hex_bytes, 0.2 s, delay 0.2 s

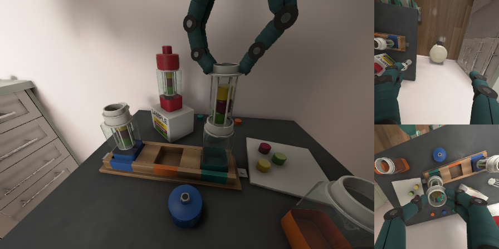R 56 21 193, 0 100 0, -91 0 41, 31, tips 0 -24 145, 12 23 147, -12 24 147. L -399 -63 268, 0 100 1, -100 0 5, 126, tips 0 75 145, 12 -74 147, -12 -74 147. Base. Head 4 33. Camera 254, 0 55 84, 100 0 0

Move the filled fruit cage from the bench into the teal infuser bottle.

7FE800843800800800E05800800800800800800800800800800800800800800800000800800800800800800800800800800800800800800
